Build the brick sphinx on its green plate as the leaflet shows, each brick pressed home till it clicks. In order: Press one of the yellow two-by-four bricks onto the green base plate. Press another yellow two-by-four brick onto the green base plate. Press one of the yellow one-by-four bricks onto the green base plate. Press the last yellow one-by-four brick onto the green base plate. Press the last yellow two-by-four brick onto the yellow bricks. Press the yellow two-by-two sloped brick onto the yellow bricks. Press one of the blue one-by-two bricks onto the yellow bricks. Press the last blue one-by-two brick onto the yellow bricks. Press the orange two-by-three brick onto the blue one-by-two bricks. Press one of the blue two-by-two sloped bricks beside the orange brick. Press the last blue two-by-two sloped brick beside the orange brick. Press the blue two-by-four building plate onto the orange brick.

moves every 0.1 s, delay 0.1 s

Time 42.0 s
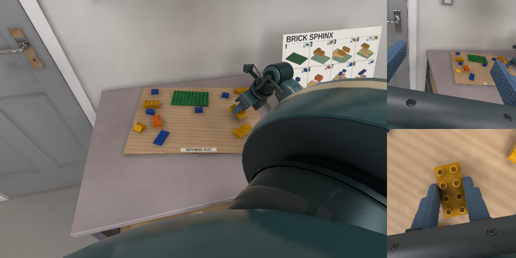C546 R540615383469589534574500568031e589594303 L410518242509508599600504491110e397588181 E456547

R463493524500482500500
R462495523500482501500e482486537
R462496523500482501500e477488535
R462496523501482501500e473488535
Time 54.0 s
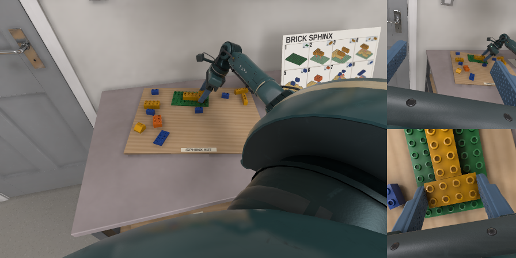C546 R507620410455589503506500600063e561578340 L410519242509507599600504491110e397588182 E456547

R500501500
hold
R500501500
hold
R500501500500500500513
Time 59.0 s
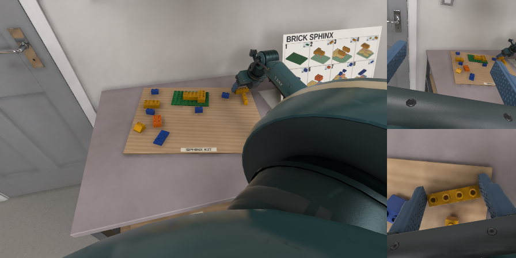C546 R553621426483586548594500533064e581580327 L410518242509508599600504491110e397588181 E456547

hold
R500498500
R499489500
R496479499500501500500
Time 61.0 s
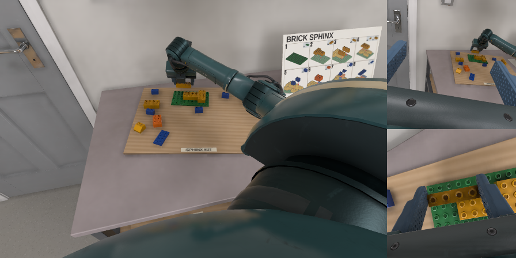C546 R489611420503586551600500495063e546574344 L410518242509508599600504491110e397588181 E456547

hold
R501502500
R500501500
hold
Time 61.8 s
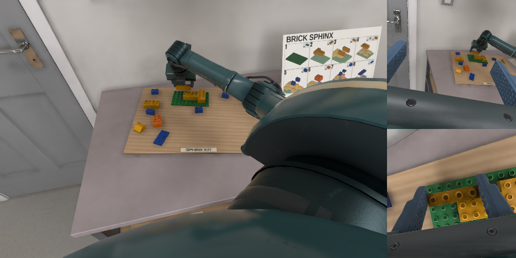C546 R489613420503586552600500495063e545574344 L410518242509508599600504491110e397588181 E456547

R500510500
R500509499
R500509498
R500508498
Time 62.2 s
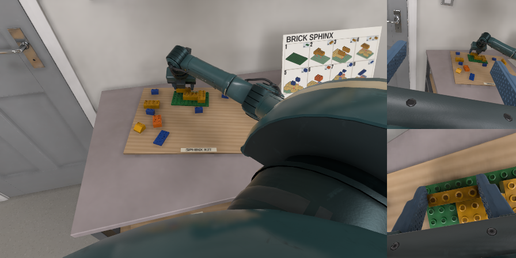C546 R489617420503586552600500495063e545575344 L410518242509508599600504491110e397588181 E456547

R500506499
R498503500
R497501500
R500500500
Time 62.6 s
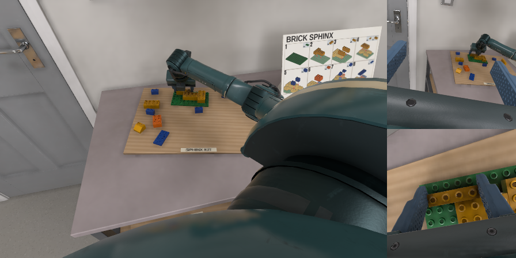C546 R488619419503586552600500495063e545576343 L410518242509508599600504491110e397588181 E456547

R505500500
R503501500
R498503500499500500500
R497510499498500500500
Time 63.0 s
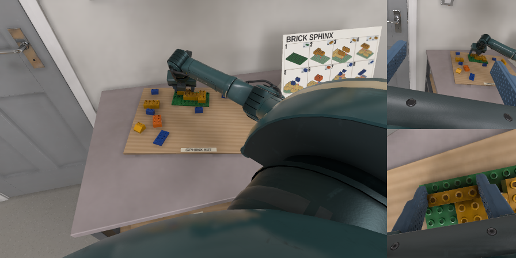C546 R489619420503586551600500495063e545576344 L410518242509508599600504491110e397588181 E456547

R499516498497500500500
R500516498
R500513498498500500500
R500507499499500500500
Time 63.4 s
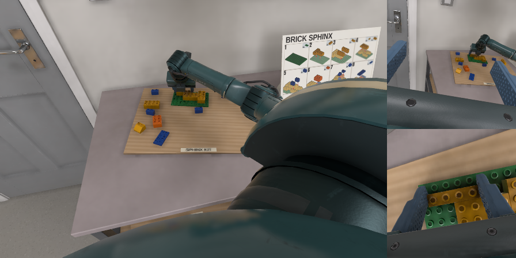C546 R489620420503586551600500494063e544577344 L410518242509507599600504491110e397588182 E456547

R500501500500500500500
R500500500
hold
hold
R500500500500500500513
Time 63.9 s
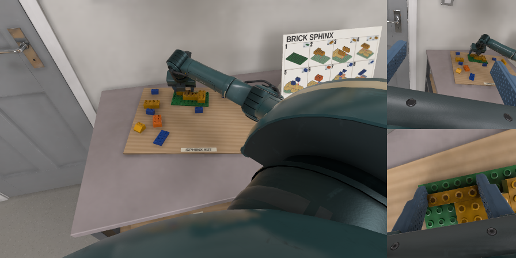C546 R489620419503586551600500494063e545576343 L410518242509508599600504491110e397588181 E456547

hold
hold
hold
R500493500
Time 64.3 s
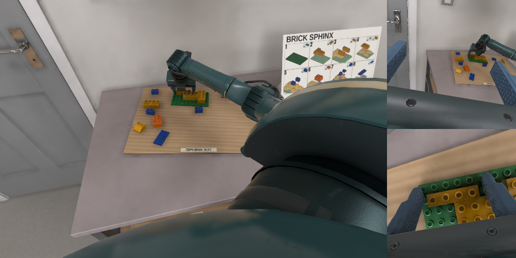C546 R489620419503586551600500494076e545576343 L410518242509508599600504491110e397588181 E456547

R500482500
R505475499500504500500
R515476498499510500500
R524483498499515500508
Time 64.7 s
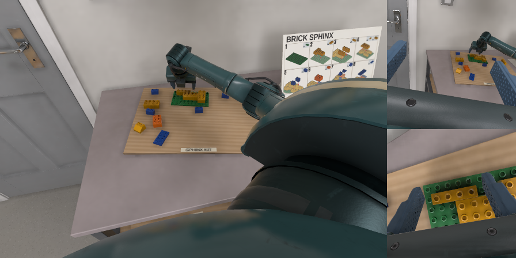C546 R490614419504586551600500492076e546575344 L410518242509508599600504491110e397588181 E456547

R528491497499517500500
R529497496499519500500e512495500
R530499496499519500500e512493501
R530499495499519500500e512493501
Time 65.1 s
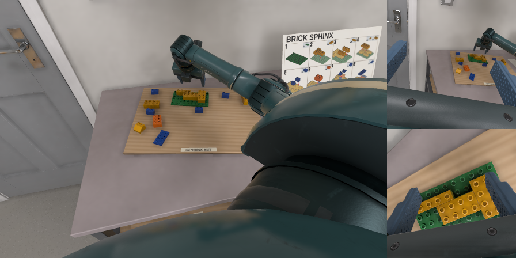C546 R502609418517587547594500466084e551571345 L410518242509508599600504491110e397588181 E456547

R530500495499519500500e512492501
R529500495499519500500e511492501
R529499495499519501500e511492501
R529499495499519501500e512491500
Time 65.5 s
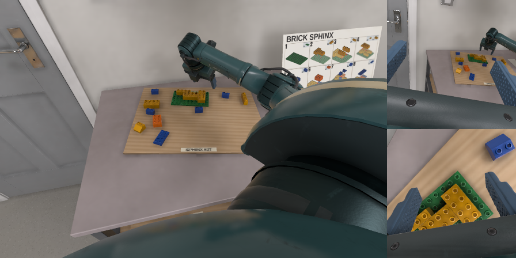C546 R515608416529587539581500442084e556568345 L410518242509508599600504491110e397588181 E456547

R529499495499519500500e510492500
R529499495499519500500
R529499495499519501500
R529499495500519501500e511492499
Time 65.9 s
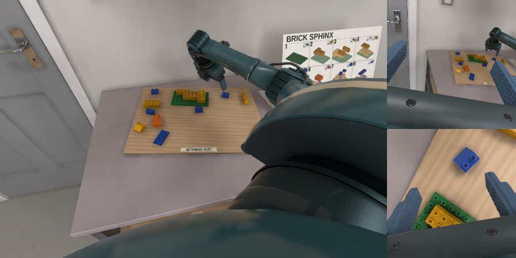C546 R527608414538588529562500421084e560565345 L410518242509508599600504491110e397588181 E456547

R529499494500520500500e510490500
R528499494499520500500
R528499494499519501500
R528499495500519501500
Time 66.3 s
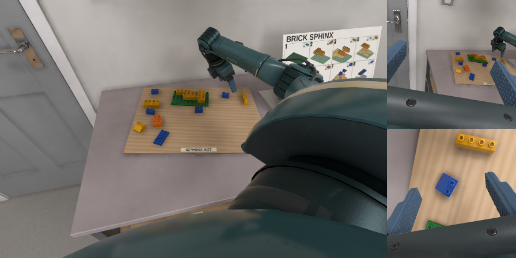C546 R537608412543588519540500409084e563563345 L410518242509508599600504491110e397588181 E456547

R528499495500519501500
R526501495500518501500
R524506495499516501500
R518511496499512500500
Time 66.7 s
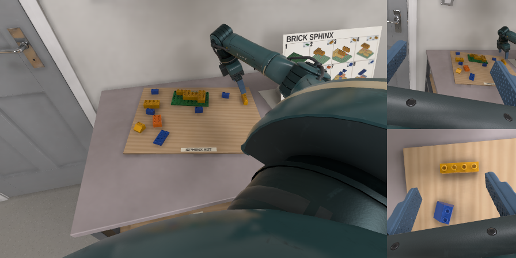C546 R549607410545589507514500401084e566562344 L410518242509508599600504491110e397588181 E456547

R509517498500506500500
R502516499
R500509500
hold
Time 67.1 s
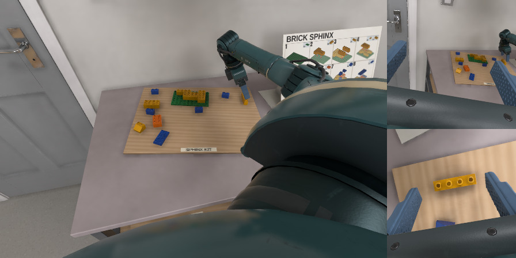C546 R554613409545589501503500400084e567563343 L410518242509508599600504491110e397588181 E456547

hold
hold
R501507498500501500500
R501514497500503500500
R501517498
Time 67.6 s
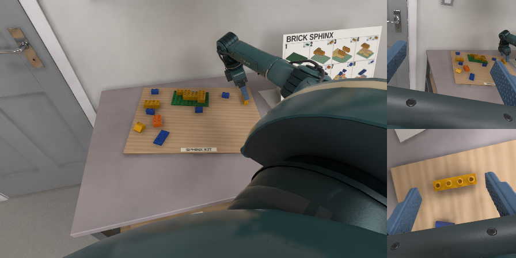C546 R554616409545589501502500400084e567564343 L410518242509508599600504491110e397588181 E456547

R500515500
R500510500
R500506500
R500502500
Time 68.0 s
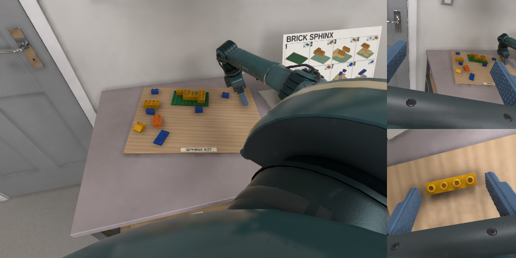C546 R554621408545589500501500400084e566566343 L410518242509508599600504491110e397588181 E456547

hold
R500500500500500500470
hold
R500500500
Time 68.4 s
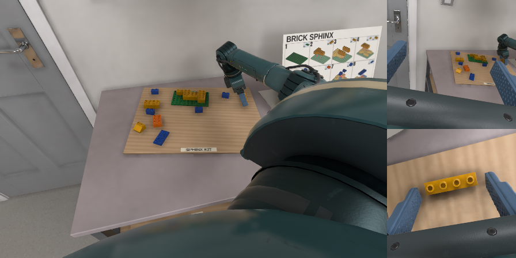C546 R554621408545589500501500400082e566566343 L410518242509508599600504491110e397588181 E456547

hold
hold
hold
R500498500
R498488500500498500500
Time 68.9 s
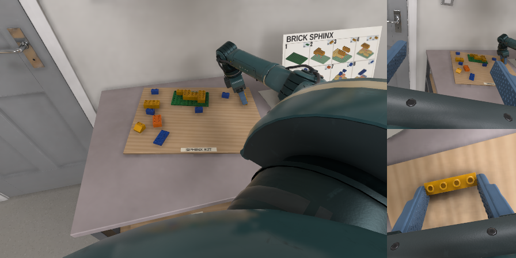C546 R554621408545589500501500400063e566566343 L410518242509508599600504491110e397588181 E456547

R495478500500496500500
R485479499500490500500
R476487499500484500500
R472494499500481499500
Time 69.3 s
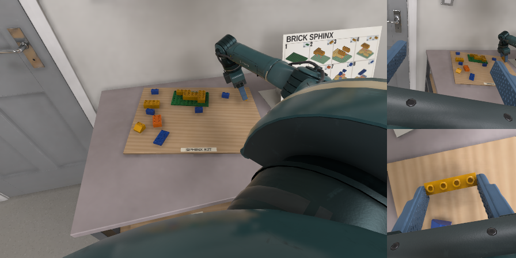C546 R550614408545589505511500401063e567564343 L410518242509508599600504491110e397588181 E456547

R471496499500481500500
R470496499500480500500
R470496499500480500500
R469497499500480500500
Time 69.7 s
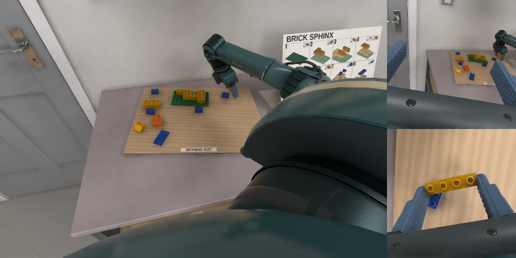C546 R539612407543589516535500406063e566564343 L410518242509508599600504491110e397588181 E456547

R469497499500480500500
R469496499500480500500
R470496499500480501500
R470496498500480501500
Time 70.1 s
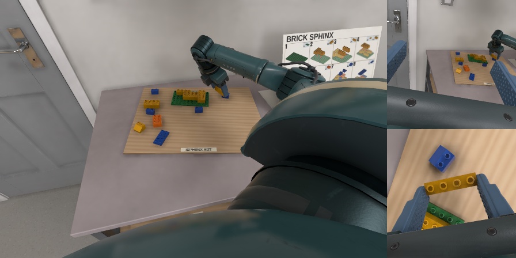C546 R526611407537589528561500421063e564565344 L410518242509508599600504491110e397588181 E456547

R470497498500480500500
R469496498500480500500
R468496498500480500500
R469496498501480500500
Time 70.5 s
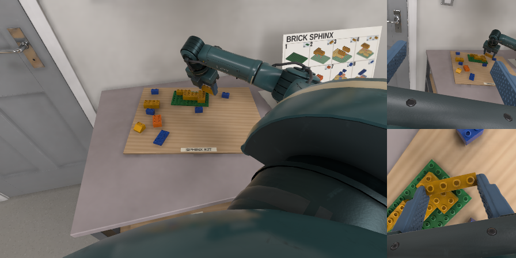C546 R513609406527589537581500442063e562565345 L410518242509508599600504491110e397588181 E456547

R469497498501480500500
R469496498500480500500
R469496497500480500500
R470497497500481500500
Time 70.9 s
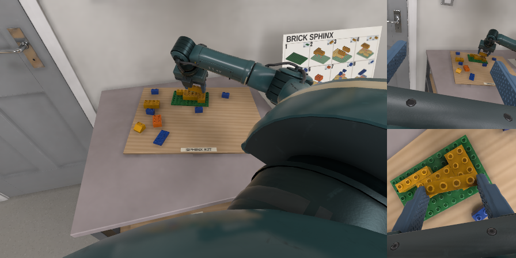C546 R499607405513589544596500471063e557566346 L410518242509508599600504491110e397588181 E456547

R472499497500482501500
R480507498500488501500
R489514499500493500500
R496514500
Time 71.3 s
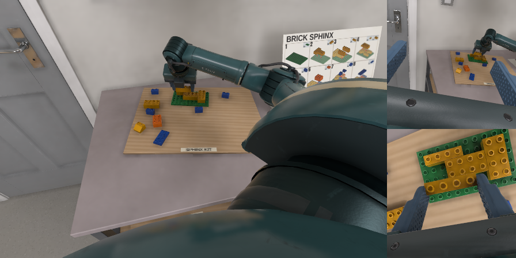C546 R489609404503589546600500492063e554567346 L410518242509508599600504491110e397588181 E456547

R499508500
R500504500
hold
hold
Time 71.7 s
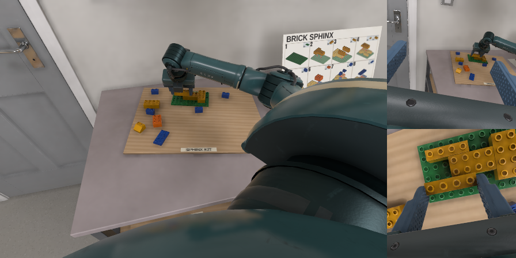C546 R488612404503589546600500494063e554568346 L410518242509508599600504491110e397588181 E456547

hold
R500504499
R501508498499500500500
R501511499
